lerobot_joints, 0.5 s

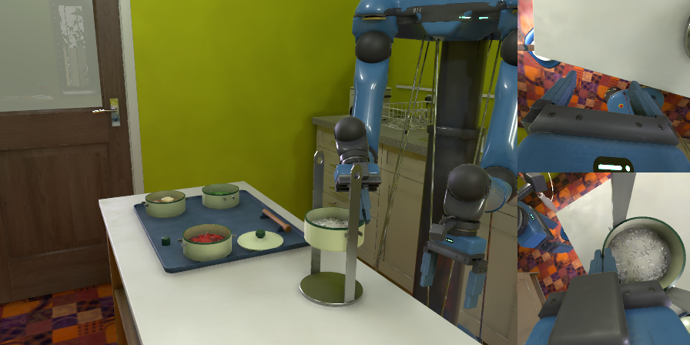R joints -22 18 104 15 -81 -19, 593 57 177, 49 48 -73, 70 -72 0, 6. L joints 4 18 94 1 -102 158, 570 245 61, 16 -1 -99, -32 -95 -4, 94. Torso joints 670. Base. Camera 1426 502 533, -72 -65 -27, -67 74 0
{"right_j1.pos": -22.4, "right_j2.pos": 18.0, "right_j3.pos": 104.4, "right_j4.pos": 15.0, "right_j5.pos": -81.4, "right_j6.pos": -18.6, "right_grip.pos": 6, "left_j1.pos": 4.1, "left_j2.pos": 17.7, "left_j3.pos": 93.8, "left_j4.pos": 1.4, "left_j5.pos": -102.1, "left_j6.pos": 157.5, "left_grip.pos": 100, "t1.pos": 670.1, "forward.pos": 0.0, "left.pos": 0.0, "turn_left.pos": 0.0}

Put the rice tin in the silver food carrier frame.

{"right_j1.pos": -22.7, "right_j2.pos": 13.0, "right_j3.pos": 92.6, "right_j4.pos": 15.8, "right_j5.pos": -65.0, "right_j6.pos": -23.0, "right_grip.pos": 0, "left_j1.pos": 4.1, "left_j2.pos": 17.6, "left_j3.pos": 93.9, "left_j4.pos": 1.4, "left_j5.pos": -102.1, "left_j6.pos": 157.5, "left_grip.pos": 100, "t1.pos": 670.3, "forward.pos": 0.0, "left.pos": -0.2, "turn_left.pos": 0.0}
